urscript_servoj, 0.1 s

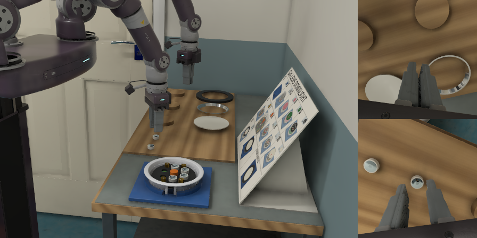R joints -56 59 28 60 0 33 15, 324 206 55, 0 0 -100, -65 76 0, 29. L joints 46 39 28 85 1 29 -66, 353 493 140, 0 -1 -100, 33 95 -1, 7. Torso joints 809. Base. Camera 718 -951 553, -25 90 -36, 96 28 4
servoj([-0.9795, 1.0248, 0.4969, 1.0470, 0.0064, 0.5683, 0.2704]) # right
rq_move(176) # right
servoj([0.8054, 0.6840, 0.4835, 1.4754, 0.0103, 0.4994, -1.1462]) # left
rq_move(236) # left
set_torso([0.809])
set_base([0.000, 0.000, 0.0000])

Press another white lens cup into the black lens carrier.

servoj([-0.9756, 1.0715, 0.4913, 1.0166, 0.0126, 0.5578, 0.2617]) # right
rq_move(175) # right
rq_move(232) # left
set_base([0.000, 0.000, -0.0001])
